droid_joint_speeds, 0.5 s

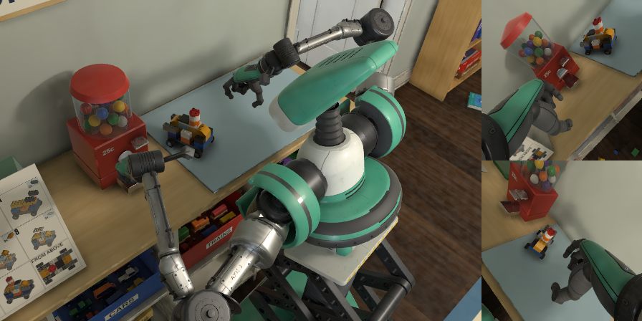R joints 142 53 -96 134 88 -75 67, 421 -73 200, 1 0 -100, 96 29 1, 40, tips 15 9 116, 15 84 116, 7 44 74, -10 40 66, -21 39 59. L joints 121 107 -79 133 102 -76 7, 393 334 178, 0 -1 -100, -93 38 0, 29, tips 15 -17 124, 15 -77 125, 6 -44 74, -10 -41 66, -22 -39 60. Torso joints 145. Base. Camera -280 829 1140, 42 -55 -72, -75 -66 6

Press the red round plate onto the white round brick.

[-0.01, 0.02, 0.00, 0.02, 0.00, 0.00, 0.00, 0.59, 0.000, 0.000, 0.000, 0.000, 0.000, 0.000, 0.000, 0.000, 0.000, 0.000, 0.000, 0.000, 0.000, 0.000, 0.000, 0.00, 0.00, 0.00, 0.00, 0.00, 0.00, 0.00, 0.70, 0.000, 0.000, 0.000, 0.000, 0.000, 0.000, 0.000, 0.000, 0.000, 0.000, 0.000, 0.000, 0.000, 0.000, 0.000, 0.000, 0.000, 0.000, 0.000]
